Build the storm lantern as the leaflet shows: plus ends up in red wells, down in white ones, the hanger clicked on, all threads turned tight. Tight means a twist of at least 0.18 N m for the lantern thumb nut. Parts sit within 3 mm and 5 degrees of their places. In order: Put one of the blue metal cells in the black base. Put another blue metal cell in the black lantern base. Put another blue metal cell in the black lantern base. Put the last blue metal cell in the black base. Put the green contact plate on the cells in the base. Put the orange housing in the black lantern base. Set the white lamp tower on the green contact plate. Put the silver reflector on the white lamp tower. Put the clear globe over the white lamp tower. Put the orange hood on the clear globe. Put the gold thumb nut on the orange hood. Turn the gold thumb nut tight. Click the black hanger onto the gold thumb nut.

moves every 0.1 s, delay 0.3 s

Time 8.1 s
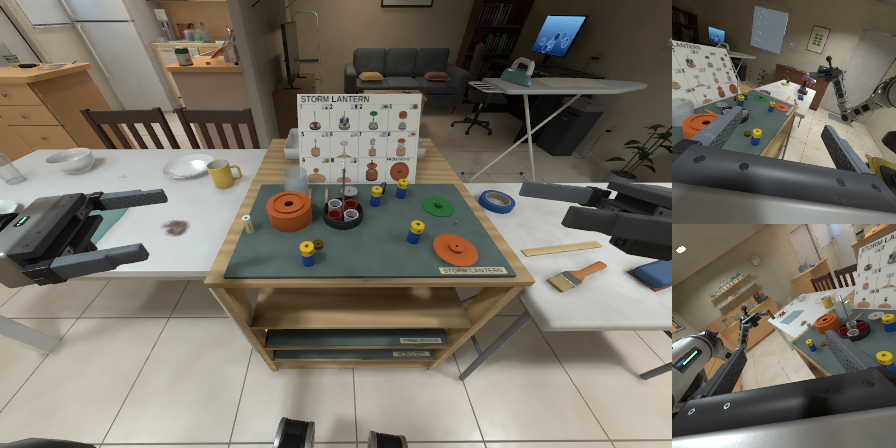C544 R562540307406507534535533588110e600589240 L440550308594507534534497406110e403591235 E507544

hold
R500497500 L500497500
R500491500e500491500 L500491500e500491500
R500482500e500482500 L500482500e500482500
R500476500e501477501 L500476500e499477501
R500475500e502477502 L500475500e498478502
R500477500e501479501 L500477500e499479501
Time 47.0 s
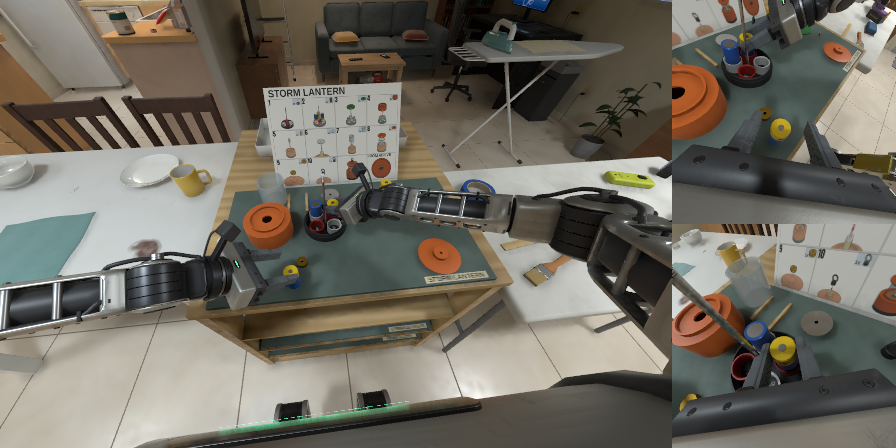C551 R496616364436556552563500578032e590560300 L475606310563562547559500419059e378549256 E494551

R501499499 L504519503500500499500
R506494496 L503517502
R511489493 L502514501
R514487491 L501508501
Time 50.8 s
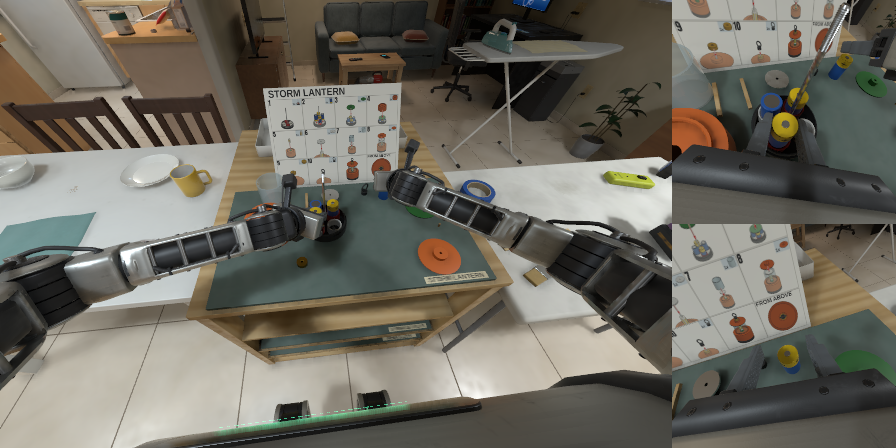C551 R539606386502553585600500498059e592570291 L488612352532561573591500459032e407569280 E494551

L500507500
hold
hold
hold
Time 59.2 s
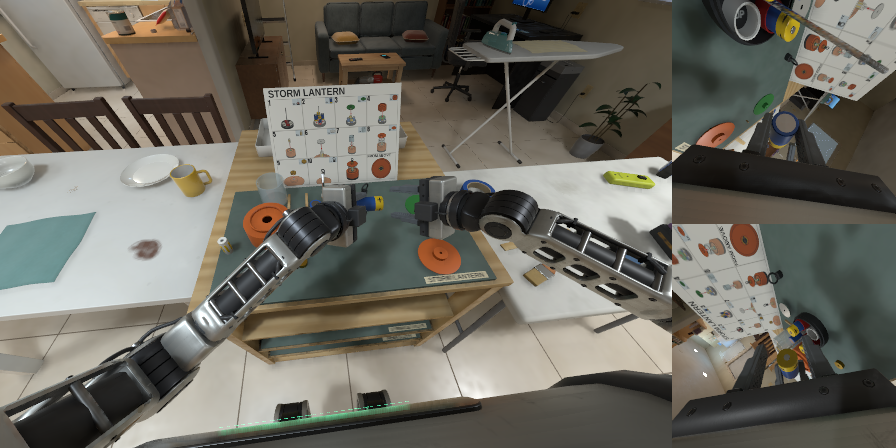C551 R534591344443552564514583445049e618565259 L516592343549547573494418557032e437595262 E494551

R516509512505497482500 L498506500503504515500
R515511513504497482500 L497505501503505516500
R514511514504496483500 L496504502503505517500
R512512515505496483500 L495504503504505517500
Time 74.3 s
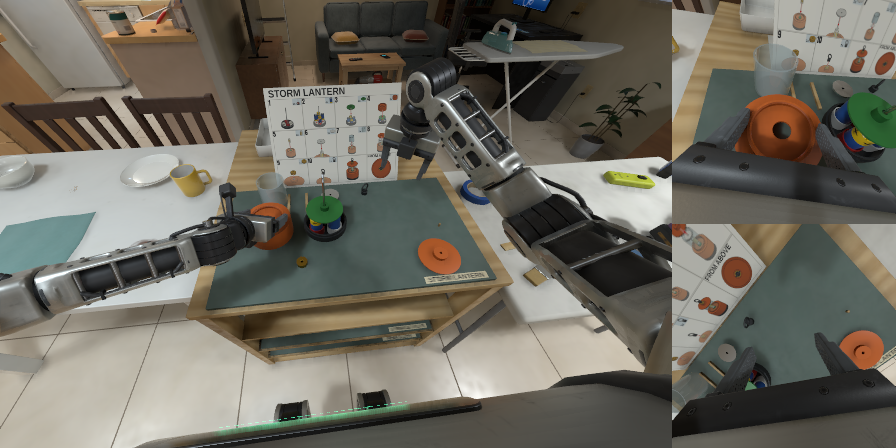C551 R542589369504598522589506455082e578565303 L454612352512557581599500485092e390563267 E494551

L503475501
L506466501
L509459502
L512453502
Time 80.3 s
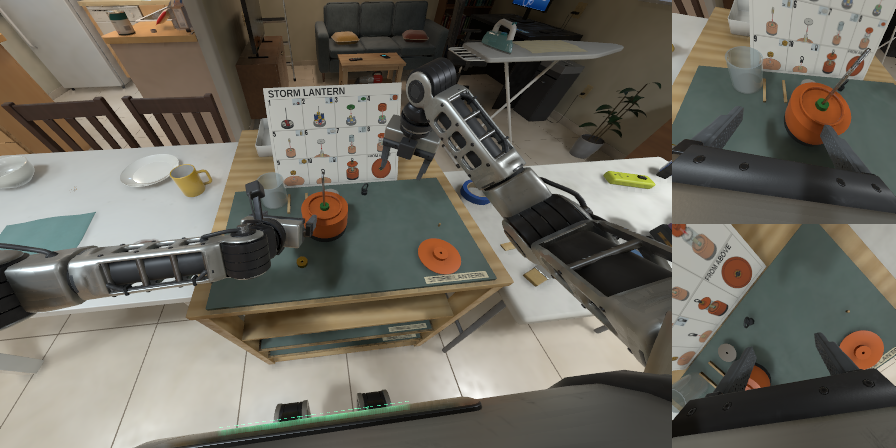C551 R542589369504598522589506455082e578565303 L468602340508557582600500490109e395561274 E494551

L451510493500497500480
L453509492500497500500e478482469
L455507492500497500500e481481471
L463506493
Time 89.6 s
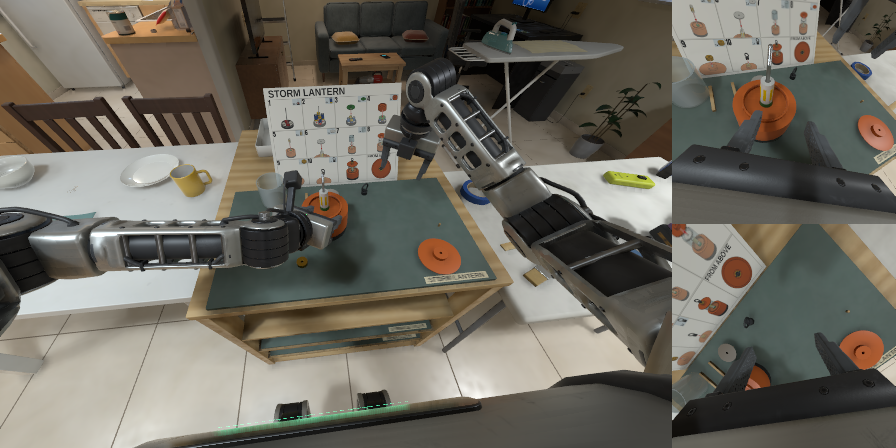C551 R542589369504598522589506455082e578565303 L494597338534558574591500458060e405556287 E494551

B500500501
B500500509
B500500525
R499500500 L499500500 B500500542
R498500500 L498500500 B500500555
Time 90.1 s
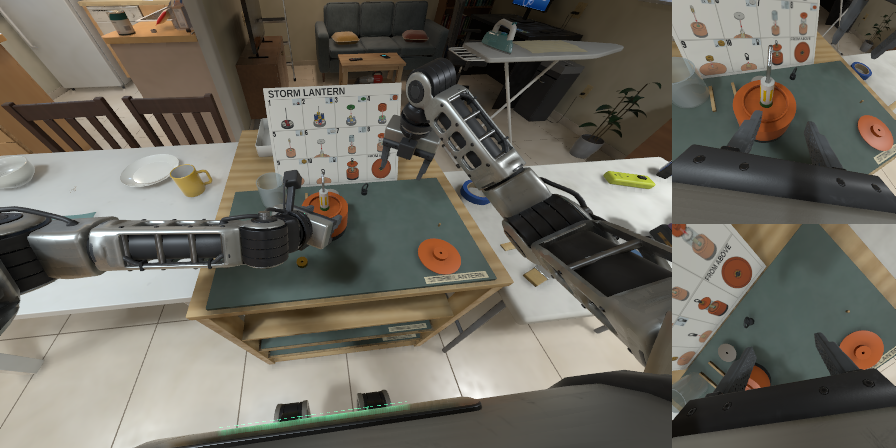C551 R542589369504598522589506455082e577565304 L494596338534557575591500458060e405556286 E494551

B500500563
R499500500 B500500566
B500500563
B500500555
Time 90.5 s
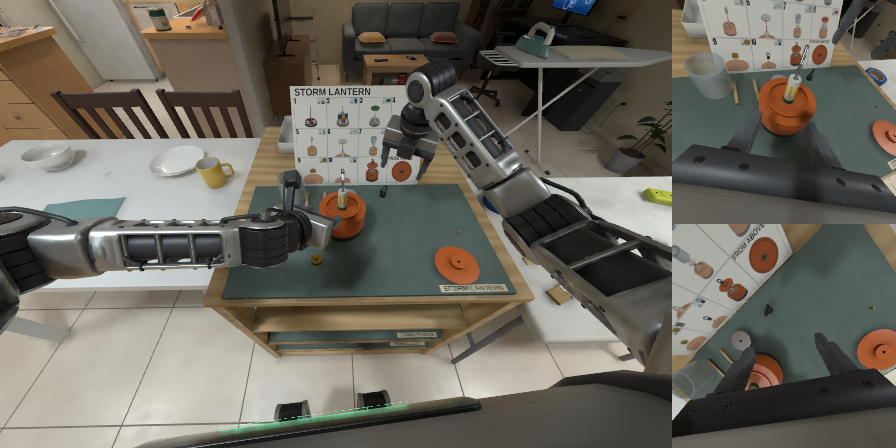C551 R542589369504598522589506455082e575565305 L494596338534558575591500458060e403556284 E494551

R501500500 B500500542
B500500526
R502500500
L501501500
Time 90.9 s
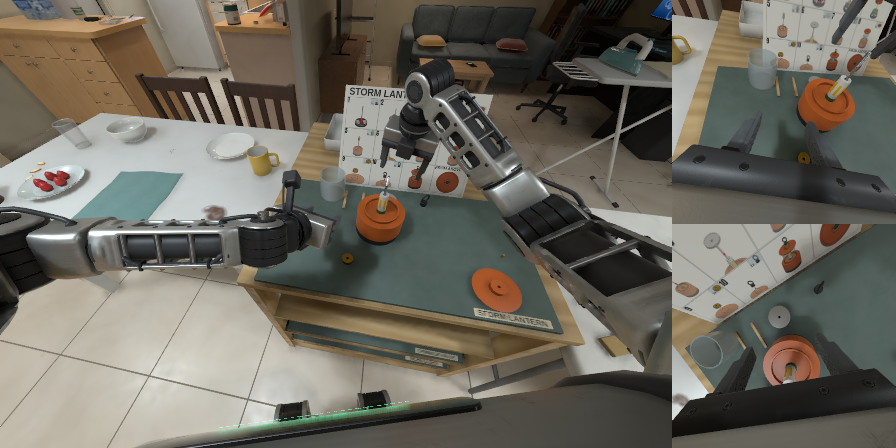C551 R542589369504598521589506455082e576565304 L494596338534557574591500458060e404556285 E494551

hold
R500500499 L501500500
hold
hold
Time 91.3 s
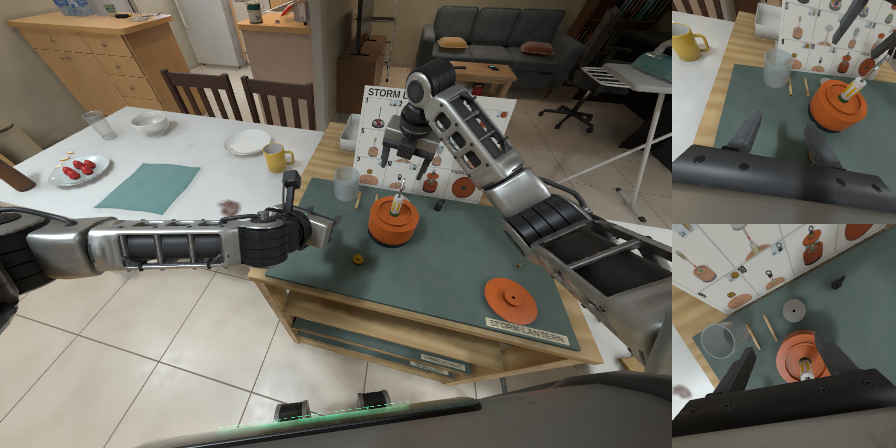C551 R542589369504598522589506455082e577565303 L494596338534557575591500458060e405556287 E494551

R504509503498501500500 L503500509
R508520507496503501500 L505500520501501500500
R513533511493505502500 L509501533
R515542514491506502500 L511503542501502499540
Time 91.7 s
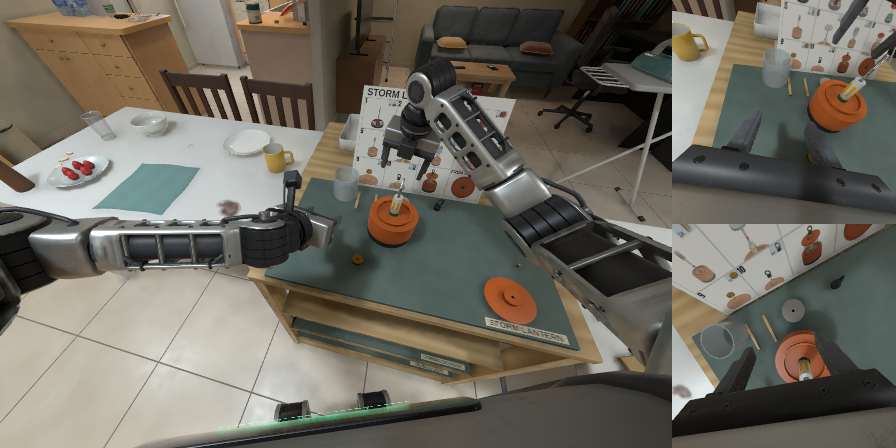C551 R542590369504598521589506455082e578565303 L495596339534558574591500458060e406556287 E494551

R515547513491507502500 L513504548501502499540
R512546510492507502500 L513504550501502499540
R508536506494505502500 L513505550501502499517
R503523503496503501500 L513506550502502499500
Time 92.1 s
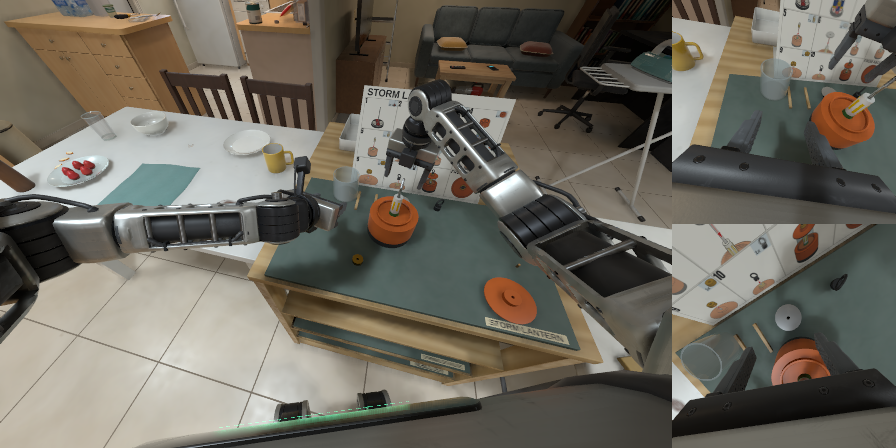C551 R548605374503600509585503447082e574565304 L499597354536556575590500456075e413554292 E494551

R501512501 L512507548502502499500
R501505501499501500500 L511507544501502499500
L509505533501502500500
L506504521501501500500
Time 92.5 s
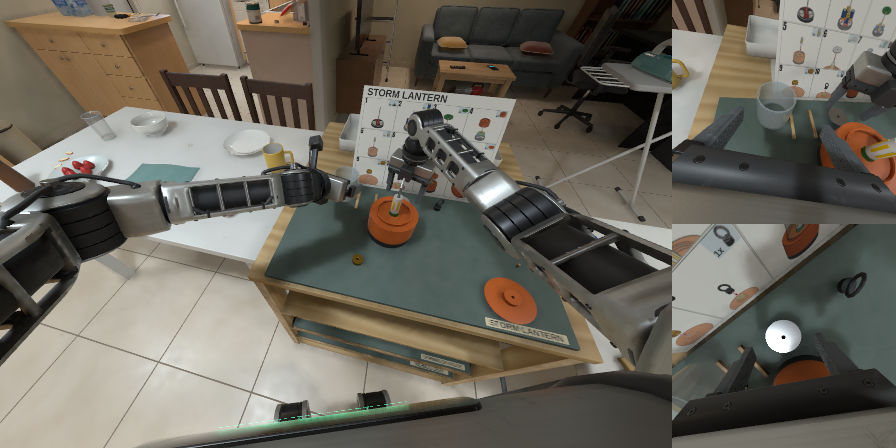C551 R551619376501600500581500441082e569564306 L505600376539554575589500454107e426552298 E494551

L502503511
L501502505
hold
L500500500
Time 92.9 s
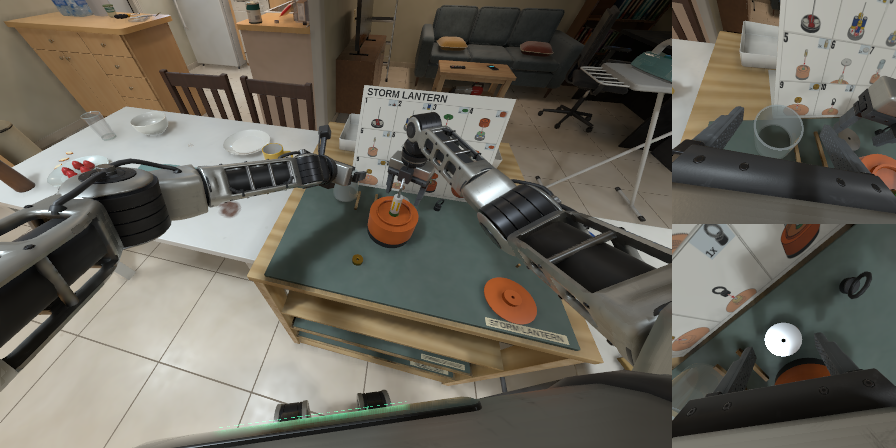C551 R551619376501600500581499441082e568564306 L508602389541553574588500452107e436550301 E494551

hold
hold
hold
R500508500
R500516500
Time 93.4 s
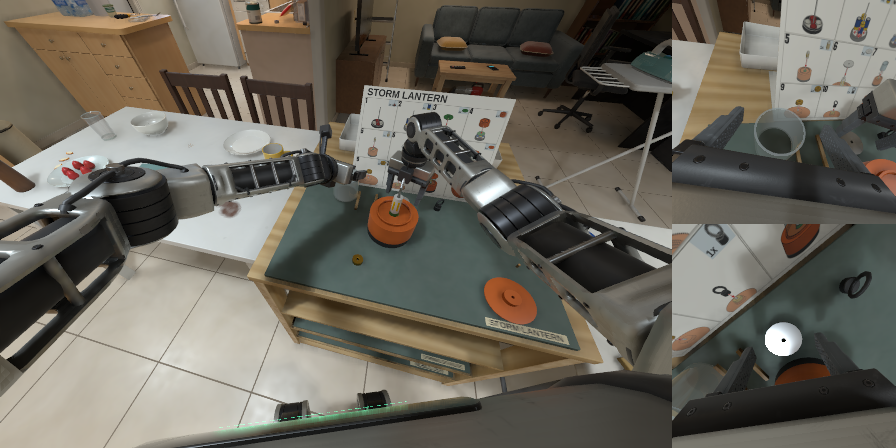C551 R551619376501600500581499441082e569564306 L508602390541553574588500452107e437550301 E494551

R500518500
R500514501
R500509501
hold
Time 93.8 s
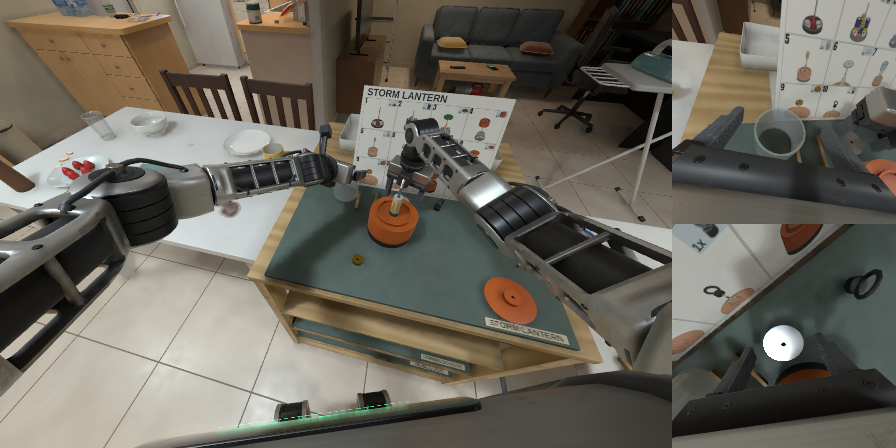C551 R551625376501600500581499441082e567564306 L508602390541553574588500452107e437550301 E494551

R500501500
R500500500501500500460
R500500500501500500460
R500500500500500500460
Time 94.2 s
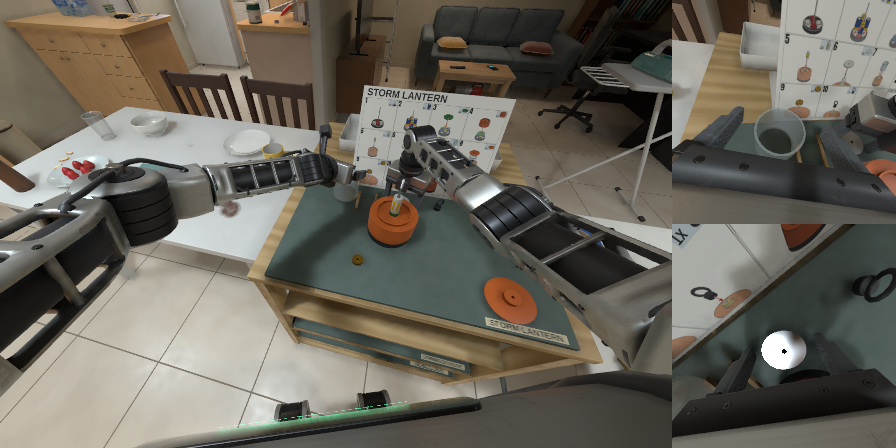C551 R551627377501600500581499441082e566564306 L508602390541553574588500452107e437550301 E494551

R500500500500500500460
R500499500500500500490
R501492499500500500490
R500482499500500500490
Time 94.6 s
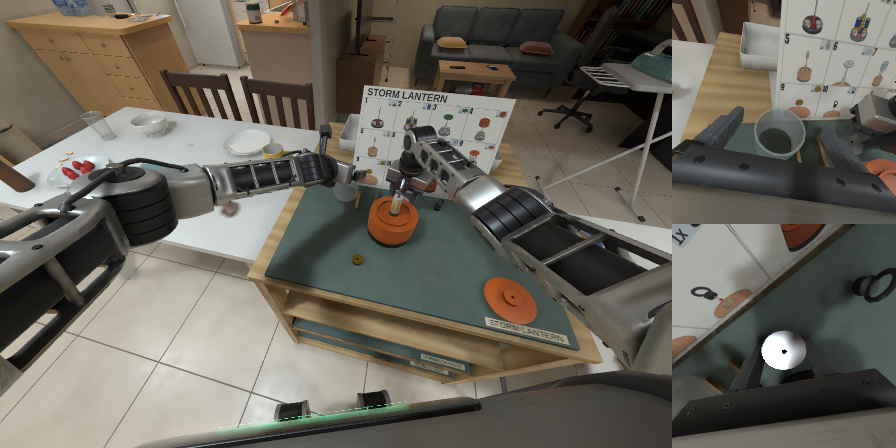C551 R551627377501600501581500441054e566565306 L508602390541553574588500452107e437550301 E494551

R501471497
R503463495
R505457493
R504452492
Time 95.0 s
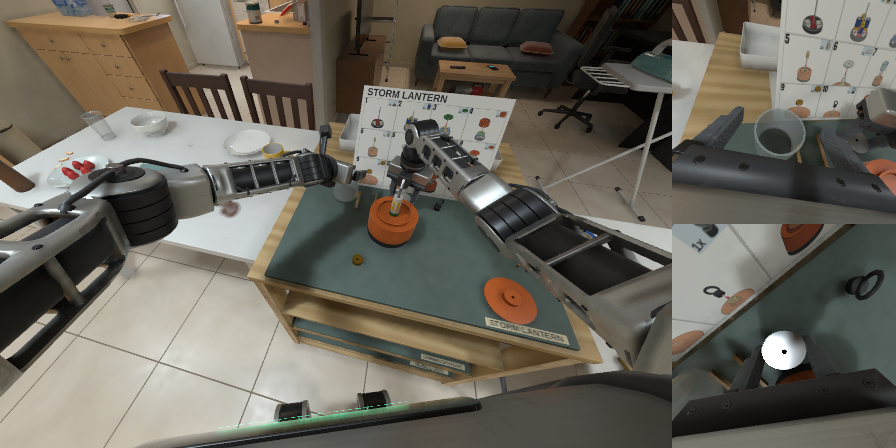C551 R551620376501600501581500441054e569565306 L508602390541553574588500452107e437550301 E494551

R502450490
R498449487
R491451484e510485504
R485454481e514478505
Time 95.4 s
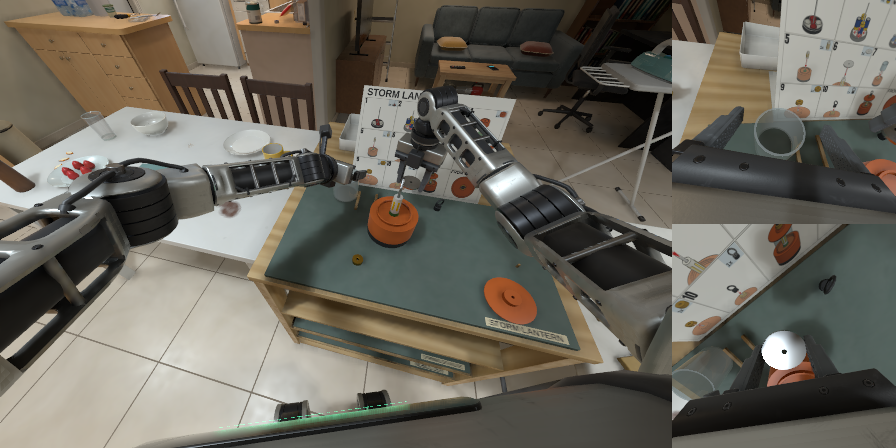C551 R553599372501600501581500441054e576562306 L508602390541553574588500452107e437550301 E494551

R480461475e519475503
R477470469499500501500e520476501
R478483467e517482499
R481494471e513488498
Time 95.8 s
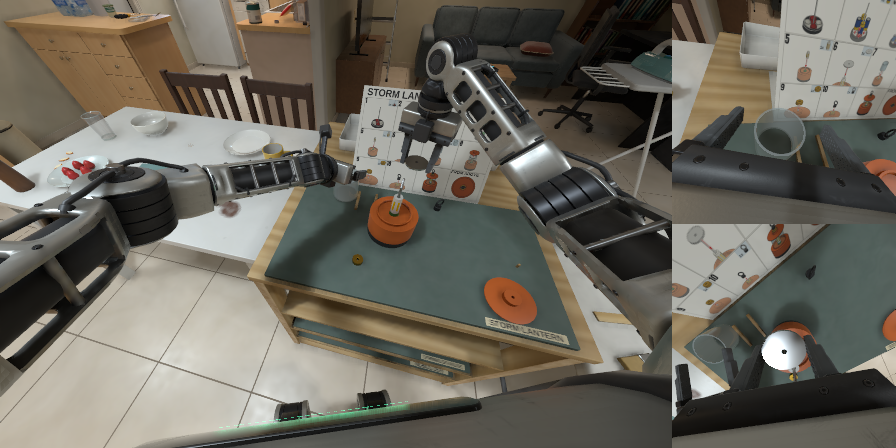C551 R547580364501600502581500441054e582553307 L508602390541553574588500452107e437550301 E494551

R487503481e508494498
R494508491e505498498
R497507497e504497499
R499503499e503496500
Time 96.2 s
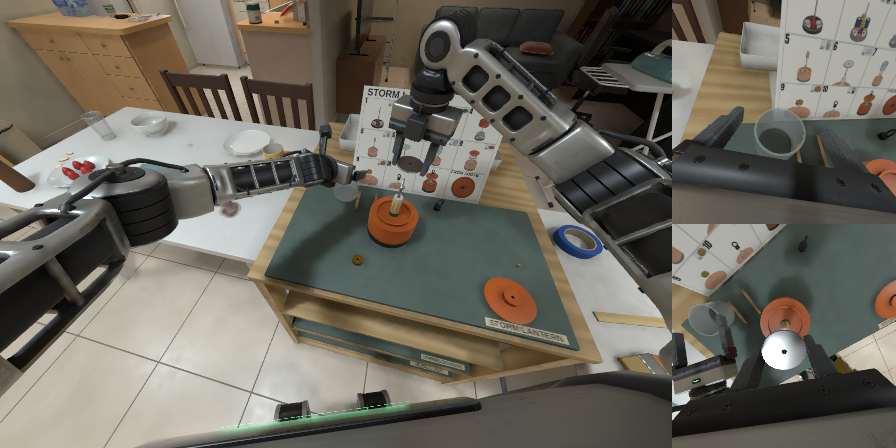C551 R539576352501600501581500441054e588548306 L508602390541553574588500452107e437550301 E494551

hold
R500500500
hold
hold
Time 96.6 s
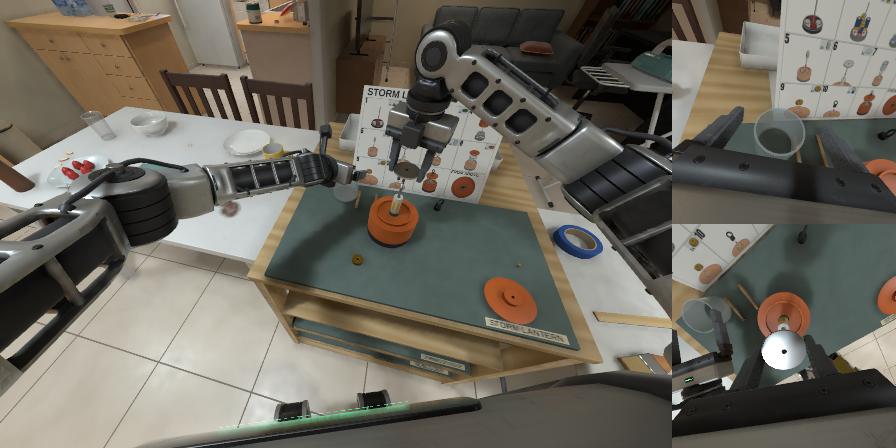C551 R539578351500600501581500441054e589547306 L508602390541553574588500452107e437550301 E494551

hold
R500502500
R500505501e502496500
R500507501e503495500
R500507500e504496499
R500508500e503498499
R500509500e503498499
